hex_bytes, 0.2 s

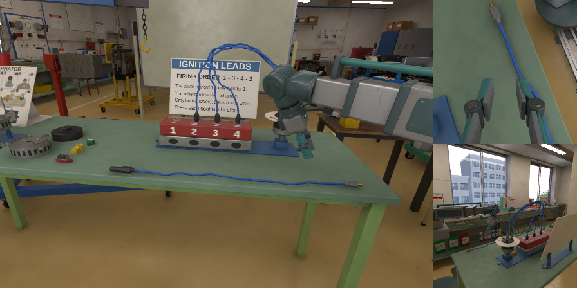R 283 277 648, 50 87 5, -40 27 -88, 28. Base. Camera 389, 1 38 92, 100 -3 0

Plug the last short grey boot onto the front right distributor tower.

93A7B19767E78A565CB62800800800
